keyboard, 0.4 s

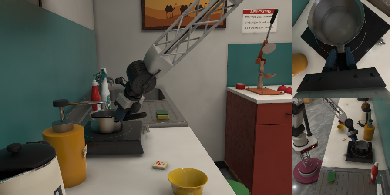R -100 253 948, -42 83 36, 65 -1 76, 24. Camera 392, 0 19 98, 100 3 0

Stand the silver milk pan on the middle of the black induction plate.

> f1 x24
